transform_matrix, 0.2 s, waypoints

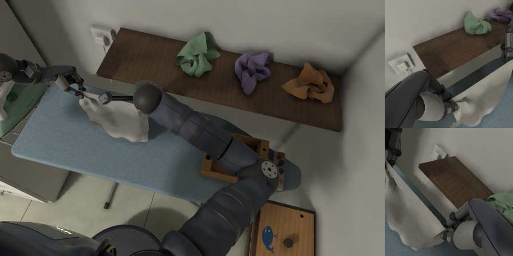R 527 -46 1134, -3 10 -99, 95 31 0, 0, tips 16 41 125, 26 49 125, 7 49 126, -10 43 56, -22 42 51. L 528 156 1129, -12 -45 -88, -97 26 0, 0, tips 17 -41 125, 18 -52 126, 6 -44 123, -10 -43 56, -22 -41 51. Base. Camera 120 -253 1833, 47 5 -88, 22 -97 7
right matrix: -0.311 0.950 -0.033 0.527 0.945 0.313 0.097 -0.046 0.102 -0.001 -0.995 1.134; gripper: 0.000; thumb: 0.016 0.041 0.125; index: 0.026 0.049 0.125; middle: 0.007 0.049 0.126; ring: -0.010 0.043 0.056; little: -0.022 0.042 0.051
left matrix: -0.231 -0.966 -0.119 0.528 -0.853 0.260 -0.453 0.156 0.468 -0.002 -0.884 1.129; gripper: 0.000; thumb: 0.017 -0.041 0.125; index: 0.018 -0.052 0.126; middle: 0.006 -0.044 0.123; ring: -0.010 -0.043 0.056; little: -0.022 -0.041 0.051
base: 0.000 0.000 0.000

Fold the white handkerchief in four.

right matrix: -0.311 0.950 -0.032 0.527 0.945 0.312 0.097 -0.046 0.102 -0.001 -0.995 1.134; thumb: 0.018 0.066 0.114; index: 0.020 0.037 0.120; middle: 0.005 0.036 0.119; ring: -0.011 0.042 0.056; little: -0.021 0.041 0.052
left matrix: -0.230 -0.966 -0.119 0.528 -0.853 0.259 -0.453 0.156 0.469 -0.003 -0.883 1.129; thumb: 0.018 -0.067 0.114; index: 0.020 -0.037 0.120; middle: 0.005 -0.037 0.119; little: -0.021 -0.041 0.051
